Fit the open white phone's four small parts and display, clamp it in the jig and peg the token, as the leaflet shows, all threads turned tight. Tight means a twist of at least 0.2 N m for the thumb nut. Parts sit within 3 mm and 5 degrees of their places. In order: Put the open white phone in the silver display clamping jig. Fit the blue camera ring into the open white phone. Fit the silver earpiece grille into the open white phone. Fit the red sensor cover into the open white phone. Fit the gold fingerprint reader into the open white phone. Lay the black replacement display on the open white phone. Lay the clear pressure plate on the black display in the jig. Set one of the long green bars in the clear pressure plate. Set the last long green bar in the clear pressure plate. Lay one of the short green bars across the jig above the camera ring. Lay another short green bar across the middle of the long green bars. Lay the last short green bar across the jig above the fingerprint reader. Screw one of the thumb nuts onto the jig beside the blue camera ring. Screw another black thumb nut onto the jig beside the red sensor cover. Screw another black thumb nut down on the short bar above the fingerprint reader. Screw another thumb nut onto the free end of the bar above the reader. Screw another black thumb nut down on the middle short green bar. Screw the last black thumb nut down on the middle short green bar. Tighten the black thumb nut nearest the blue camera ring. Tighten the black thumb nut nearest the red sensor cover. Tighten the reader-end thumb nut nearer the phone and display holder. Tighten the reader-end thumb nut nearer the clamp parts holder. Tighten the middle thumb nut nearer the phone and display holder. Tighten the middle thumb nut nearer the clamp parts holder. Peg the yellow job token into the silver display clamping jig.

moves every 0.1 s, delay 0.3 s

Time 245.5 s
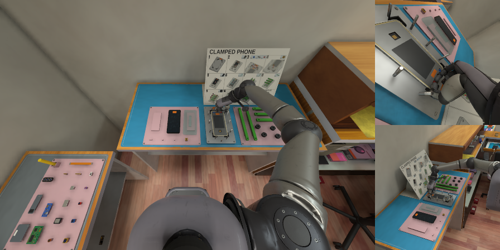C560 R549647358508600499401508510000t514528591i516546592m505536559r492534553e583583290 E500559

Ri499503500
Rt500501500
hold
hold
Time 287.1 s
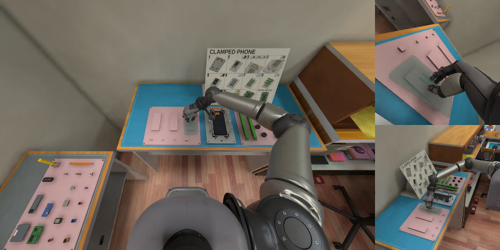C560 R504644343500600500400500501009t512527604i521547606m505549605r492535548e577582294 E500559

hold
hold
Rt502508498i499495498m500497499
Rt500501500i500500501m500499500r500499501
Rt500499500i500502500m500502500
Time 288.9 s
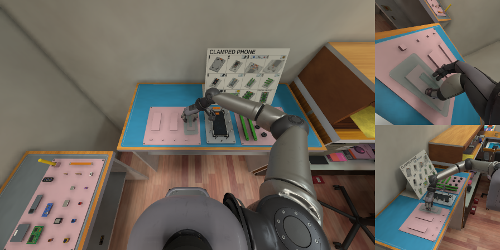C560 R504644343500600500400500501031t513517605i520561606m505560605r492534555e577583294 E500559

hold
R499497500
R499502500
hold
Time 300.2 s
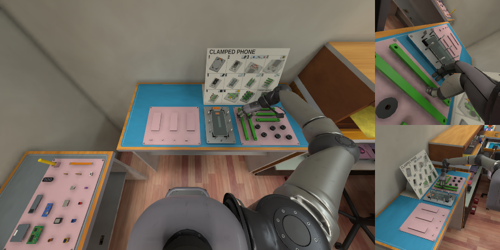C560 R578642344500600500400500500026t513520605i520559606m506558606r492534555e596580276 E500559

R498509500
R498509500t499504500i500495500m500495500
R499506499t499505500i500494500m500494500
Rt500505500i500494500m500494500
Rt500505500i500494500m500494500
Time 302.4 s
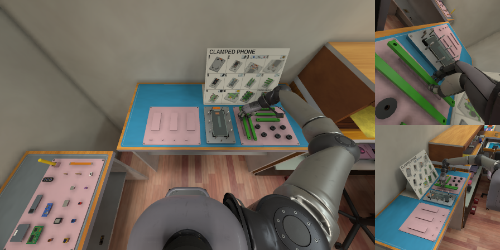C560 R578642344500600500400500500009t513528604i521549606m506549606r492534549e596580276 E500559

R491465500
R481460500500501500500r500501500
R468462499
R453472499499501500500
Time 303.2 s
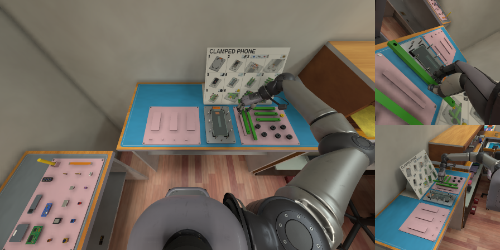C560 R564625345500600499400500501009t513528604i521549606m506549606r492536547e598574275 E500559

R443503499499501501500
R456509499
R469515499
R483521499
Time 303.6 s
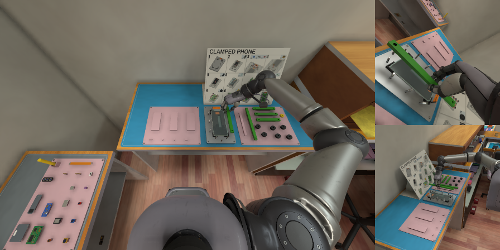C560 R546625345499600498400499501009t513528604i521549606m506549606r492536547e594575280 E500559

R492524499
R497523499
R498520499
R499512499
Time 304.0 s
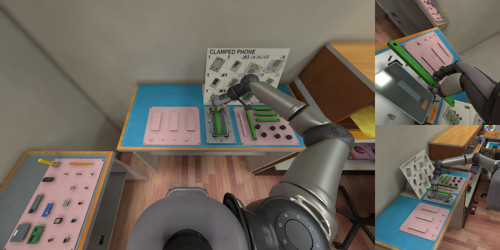C560 R537631345499600498400499502009t513528604i521549606m506549606r492536547e592577283 E500559

R499506499
hold
hold
hold
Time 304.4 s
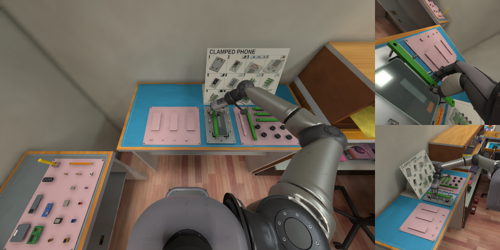C560 R536637345499600498400499502009t513528604i521549606m506549606r492536547e591579283 E500559

R499500500t503518494
hold
R499503500500500501500
R499505499
R499507499
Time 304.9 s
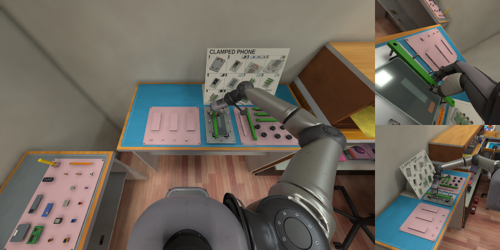C560 R536637345499600498400499502009t513528604i521549606m506549606r492536547e591579283 E500559

R499508499
R499509499
R499508499
R499506499
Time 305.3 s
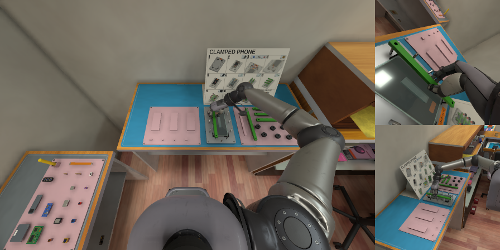C560 R536639345498600498400498502009t513528605i521549606m506549606r492536547e591580283 E500559

hold
hold
R500499499
R499496499e501502499
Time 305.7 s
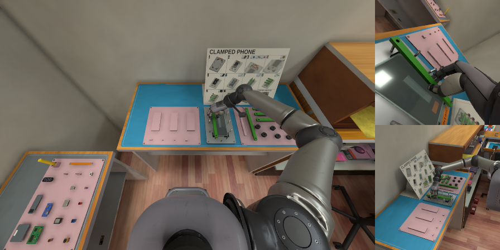C559 R536641345498600498400498502009t513528605i521549606m506549606r492536547e591581284 E500559

R499493499500500499500
R499489499
R499487499
R499489499
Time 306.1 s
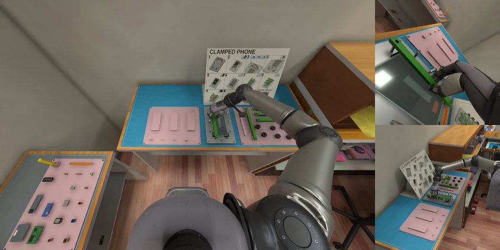C560 R536640345498600498400498502009t513528605i521549606m506549606r492536547e591581283 E500559

R499492499
hold
hold
hold
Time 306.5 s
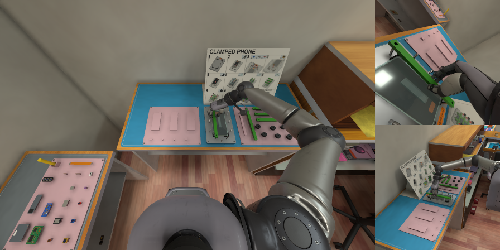C560 R536637345498600498400498502009t513528605i521549606m506549606r492536547e591579283 E500559

hold
R499501500500499500500
R499502500500498500500
hold
R499501499
hold
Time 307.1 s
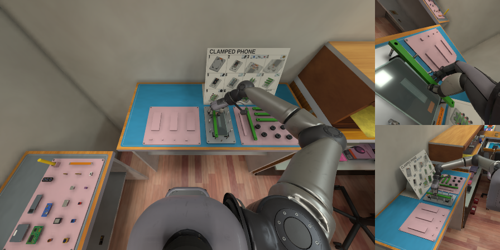C560 R536637345498600498400498502009t513528605i521549606m506549606r492536547e591579283 E500559

hold
hold
hold
R499501499501500500500
R499504499
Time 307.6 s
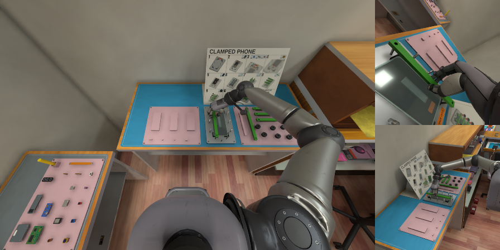C560 R536637345498600498400498500009t513528605i521549606m506549606r492536547e591579283 E500559

R499508499
R499510500
R499511500
hold
hold
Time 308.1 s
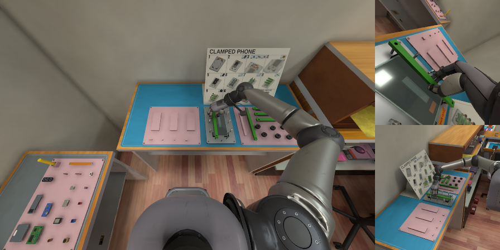C560 R536639345498600499400498500009t513528605i521549606m506549606r492536547e591580283 E500559

R499500499
hold
hold
Rt501509498i499495499m499495498
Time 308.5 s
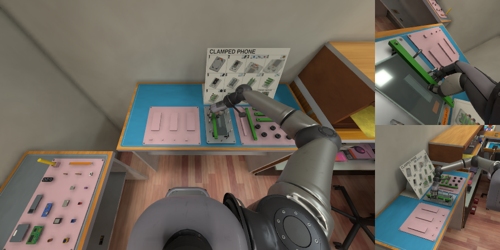C560 R536641345498600499400498500009t513528605i521549606m506549606r492536547e590581283 E500559

Rt500499500i500499500m500499500
Rt500499500i500501500m500502500
R499498499t500498500i500503500m500503500
R499493499t500497500i500504500m500504500
R500485499i500504500m500504500
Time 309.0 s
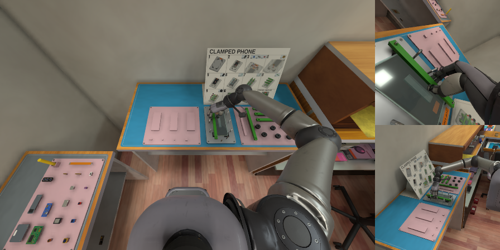C560 R536641345498600499400498500013t513525605i521550606m506550606r492536547e590581283 E500559

R501472499t500499499i500504499m500504499r500499502
R506462499i499503499r500499504
R522464499t500497500i499504500m499504500r500498505e510489490
R541473498500500499500t500497500m499503500r500499505e513492486
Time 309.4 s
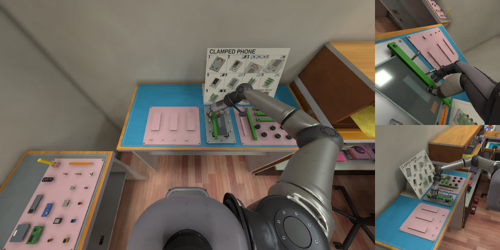C560 R537638345498600499400498500019t513523605i521554606m506555606r492535548e591579283 E500559

R558485498i500502500r500500504e515496481
R567493497r500500503e514497482
R570497497501500499500e512500484
R570499497
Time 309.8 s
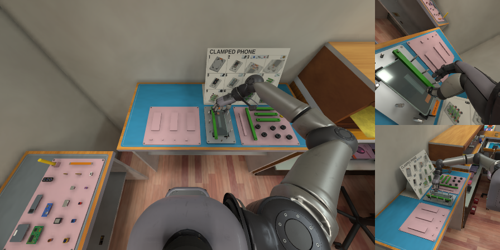C560 R547628345499600499400499500025t513521604i520558606m505558605r492534554e595576279 E500559

R570501497
R567503497
R556510497
R542518498500500499500
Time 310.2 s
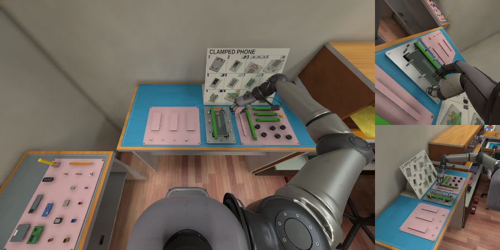C560 R570628344499600500400499500025t513521604i520558605m505558605r492534555e598576274 E500559

R527526498
R516530499
R508528499
R503524499
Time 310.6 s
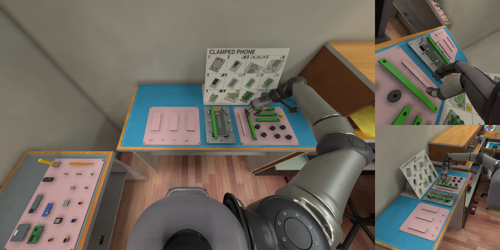C560 R586633343499600500400499501025t513521604i520558605m505558605r492534555e597577275 E500559

R500515499
hold
hold
hold
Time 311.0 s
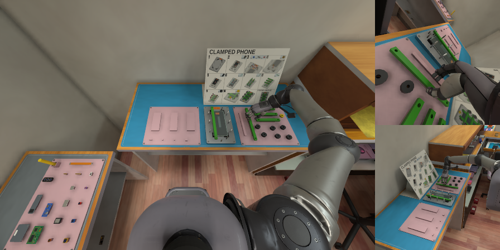C560 R588642343500600500400500500025t513521604i520558605m505558605r492534555e596580277 E500559

hold
R499502500
R499505500
R499508500
R499509499t500504500i500496500m500496500
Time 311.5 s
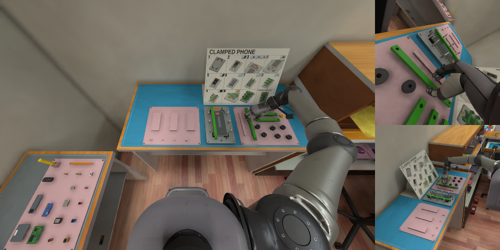C560 R588643343500600500400500500025t513521604i520558605m505558605r492534555e596581277 E500559

Ri500495500m500495500
R499503499t500504500i500495500m500495500
Rt500504500i500495500m500495500
Ri500495500m500495500
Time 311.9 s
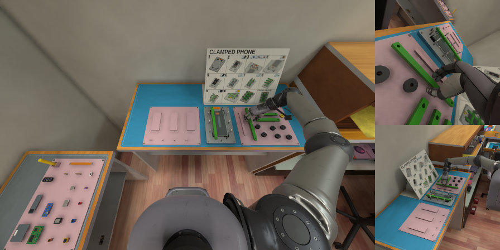C560 R588645343500600500400500501020t513523604i520555605m505555605r492534555e595582278 E500559

Rt500504500i500495500m500495500
Rt500499500i500494500m500495500
Rt500504499i499498499m500498499
Rt501511497i499496498m500496498r500500498
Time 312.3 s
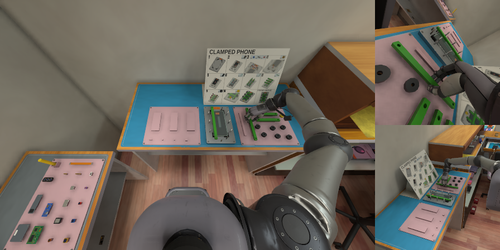C560 R588645343500600500400500501012t513526605i520550606m505550606r492534555e595582278 E500559

R499496499t502518494i498494497m499494496
R499492499t502518494r500500497
R499489499i498491497m499492496
R499489499r500500498
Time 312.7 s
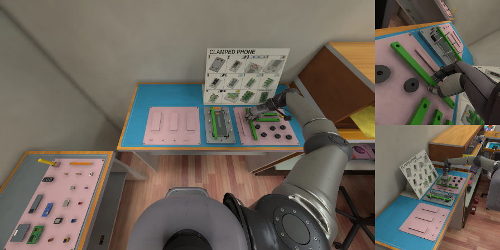C560 R588645343500600500400500500010t513527604i520549605m505549605r492534554e595582278 E500559

R499492499r500500498
Rt501517494r500500498
hold
Rr500500498
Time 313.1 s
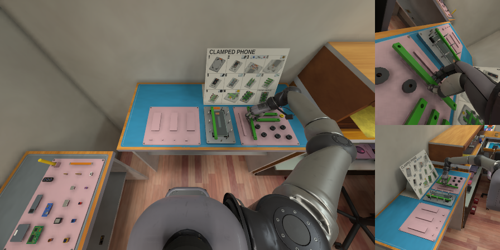C560 R588642343500600500400500500009t513527604i519549606m505549605r492534551e596581277 E500559

hold
hold
R499492500r500501499
R498484500
R495471499
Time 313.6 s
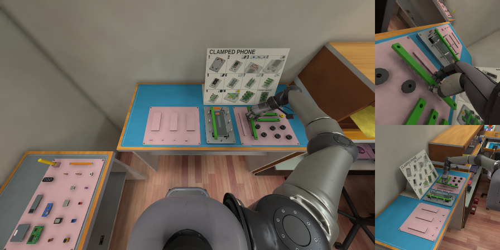C560 R588642343500600500400500501009t513527604i519549605m505549605r492534549e596580277 E500559

R488462499r500501499e507489492
R475459499499500500500e507489492
R460463499498499500500
R444474500
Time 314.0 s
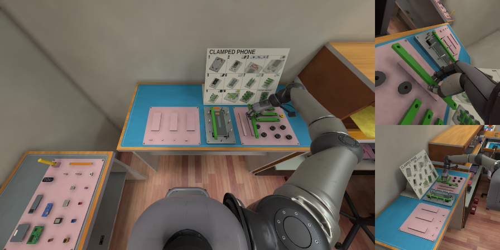C560 R587635343500600500400500501009t513527604i519549605m505549605r492535548e597578275 E500559

R435485500498499500500
R431494500497498501500
R433500499
R445507499498499501500e491506512
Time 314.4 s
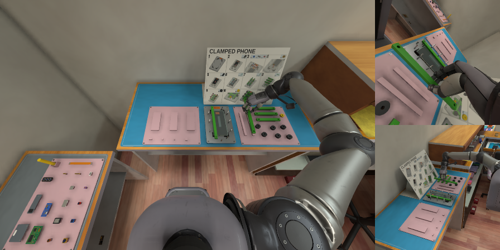C560 R572625344500600498400500500009t513527604i519549605m505549605r492536547e598574275 E500559

R460514499498499501500
R477521499
R488525499
R495525499500500500500
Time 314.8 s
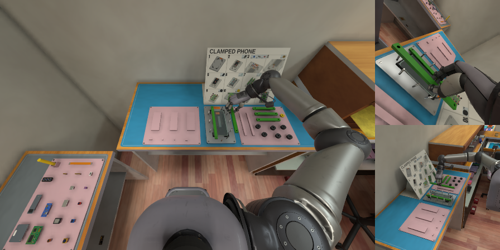C560 R554627344500600495400499498009t513527604i519549605m505549605r492536547e596575278 E500559

R498522499
R499514499
hold
hold
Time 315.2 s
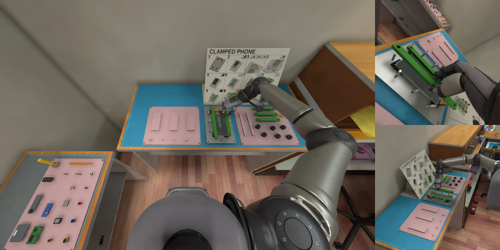C560 R551635343499600494400499498009t513527604i519549605m505549605r492536547e594578280 E500559

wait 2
R499500499
hold
R499503499
R499505499
R499508499t500517494m500493497r500501499
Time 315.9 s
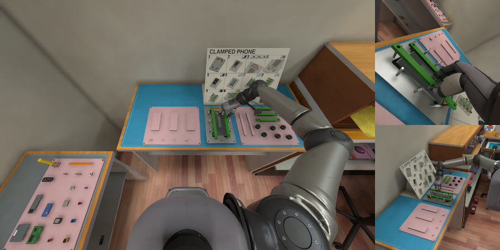C560 R551637343499600494400499498009t513527604i519549605m505549605r492536547e594579280 E500559

R499509499
R499509499
R499508500
R499505500501500500500
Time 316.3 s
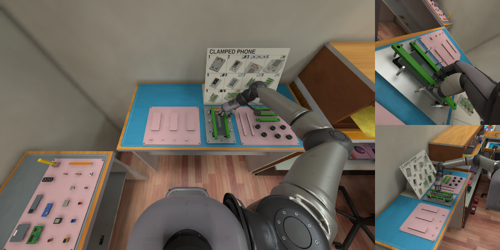C560 R551639343499600494400499498009t512527604i519549606m505549605r492536547e593580280 E500559

hold
R499500499
hold
hold
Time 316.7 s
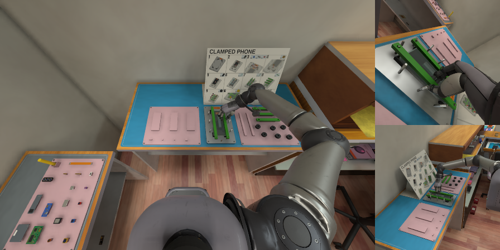C560 R551641344499600495400499498009t512527604i519549606m505549605r492536546e593580280 E500559

Rt500509498i500495499m500497499
Rt500501500i500499500m500499500
Rt500499500i500502500m500502500
R499499499t500498500i499503500m500503500
R499493499t500497500i500504500m500504500
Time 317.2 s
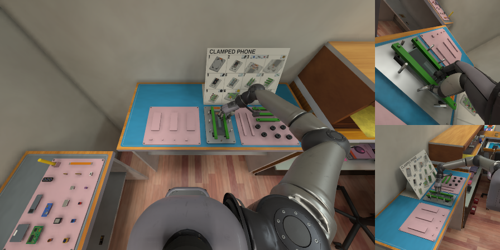C560 R551641344499600495400499498010t512527604i520549606m505549605r492536546e593580280 E500559

R499485500
R501471500500502499500t500500499m500504500
R505461502500504499500t500499500i500504500m500504500r500499504
R514464504500511499500t500497500i500505499m500505500
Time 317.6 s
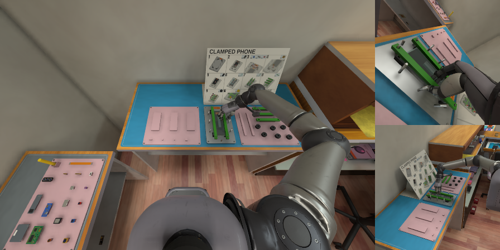C560 R551641343499600495400499498016t512524605i520553606m505552605r492536546e593580280 E500559

R523473507500517500500t500497500r500499504e511494485
R530485509500522500500i500502500r500499504
R534493511501525500500r500499504
R535498511501526499500r500499504
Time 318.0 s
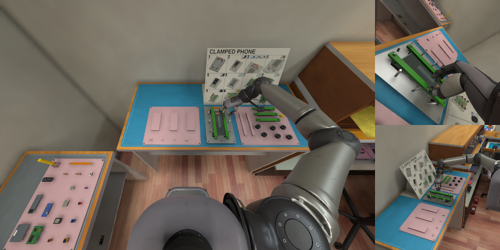C560 R555629345499600495400500507024t512521604i520558605m505557605r492535550e596575278 E500559

R534499511501526499500
R534499511501525499500
R534499511501525499500
R534499511501525499500
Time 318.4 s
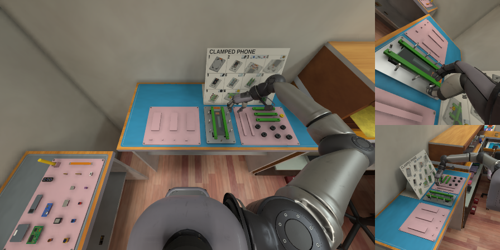C560 R566628349499600496406500535025t512521604i520558606m505558605r492534555e599575272 E500559

R534499511501525499500
R534499511500525499500
R534499511500525499500
R534499512501526499500
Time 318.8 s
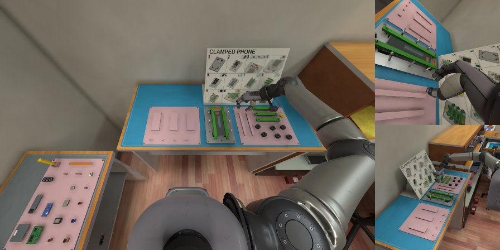C560 R576628352498600497418500557025t512521604i520558606m505558605r492534555e602574269 E500559

R534499512501526499500
R534499511501526499500
R534499511501525499500
R534499511501525499500
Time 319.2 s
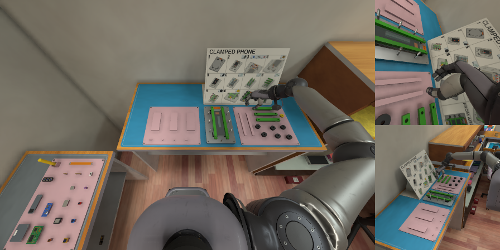C560 R587628356499600498437501578025t512521604i520558606m505558605r492534555e602573267 E500559

R534499511501525499500
R534500511501525499500e498502503
R533503511501525499500e498503505
R531510510501523499500e496505507
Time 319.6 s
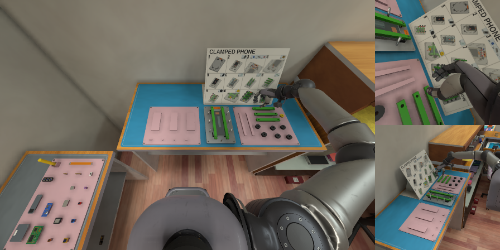C560 R600628360499600499465501594025t512521604i520558606m505558605r492534555e603572267 E500559

R528517509500521499500e494506509
R521525507500516499500
R513530504500511499500
R506529502
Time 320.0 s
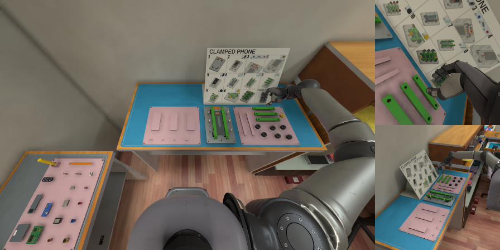C560 R610631364499600500491500600025t512521604i520558606m505558605r492534555e601574269 E500559

R502524500
R500515500
hold
hold
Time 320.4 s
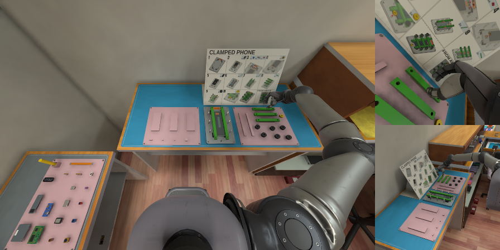C560 R614640365500600500501500600025t512521604i520558606m505558605r492534555e600578272 E500559

hold
hold
R499502499
R499506498
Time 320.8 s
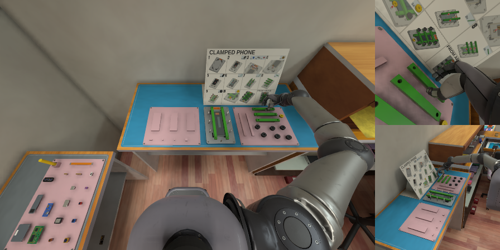C560 R614643365500600500501500600025t512521604i520558606m505558605r492534555e599578272 E500559

R499508498
R499509498t500504500i500495500m500496500
Ri500494500m500495500
Rt500504500i500494500m500495500
Rt500504500i500494500m500495500
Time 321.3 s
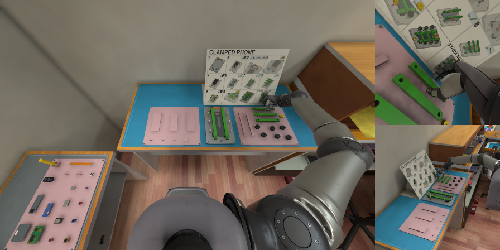C560 R614645365500600500501500600025t512521604i520558606m505558605r492534555e599579272 E500559

Ri500494500m500495500
Rt500499500i500497499m500495500
Rt501503499i500497499m500499499
R499496499t501511497i499495498m500497498r500500498
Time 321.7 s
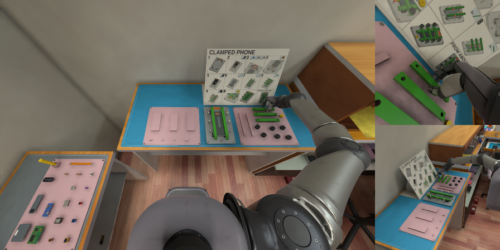C560 R614646365500600500501500600014t512525604i520551606m505552605r492534555e599580273 E500559

R499493499t502518494i499493497m500495497
R499489500t502518494i498492497m499493497r500500497
R499488500i498491497
Rr500500498
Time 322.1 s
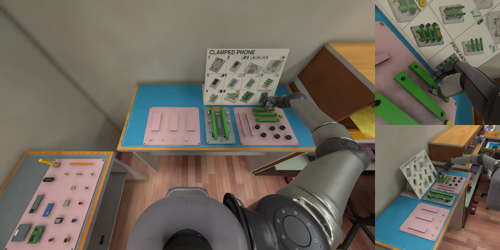C560 R614646364500600500501500600012t512525604i520549606m506550605r492534554e599579272 E500559

Rr500500498
R498497499r500500498
hold
Rr500500498
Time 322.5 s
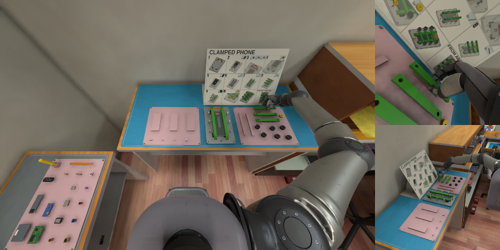C560 R614643365500600500501500600011t512526604i520550606m505550605r492534551e599578272 E500559

hold
R499496499
R499490499r500501498
R498480499
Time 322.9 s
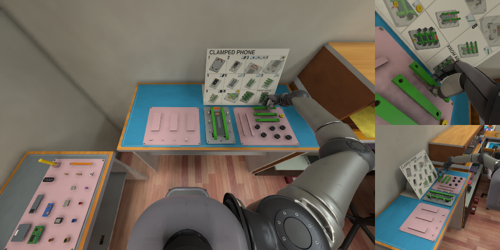C560 R614643365500600500501500600011t512526604i520550606m505550605r492534549e599578272 E500559

R495469499
R486462498
R475460495t501516495r499501500
R460467493e508489484
